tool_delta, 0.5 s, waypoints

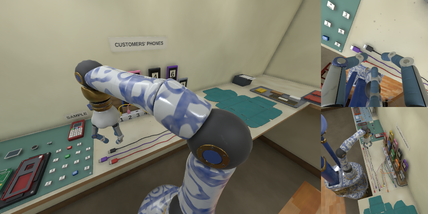R -188 344 281, -2 100 -2, 89 3 45, 35, tips 0 -26 147, 22 13 147, -22 13 147. Base. Head -26 35. Camera 417, 0 57 82, 100 0 0

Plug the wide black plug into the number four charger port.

R495493524500500501501t500500500i501500500m500500500 B500500500
